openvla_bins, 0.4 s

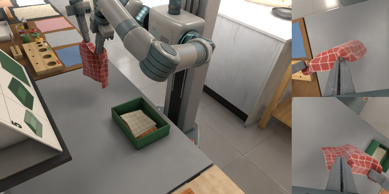R -291 -286 1106, 18 91 38, 79 9 -60, 2. L -217 -214 1027, -26 54 80, 51 78 -36, 3. Base. Camera 1549, 4 -77 -64

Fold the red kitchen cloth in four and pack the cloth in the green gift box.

125 131 127 143 133 118 0 126 131 129 101 110 138 0 128 128 128
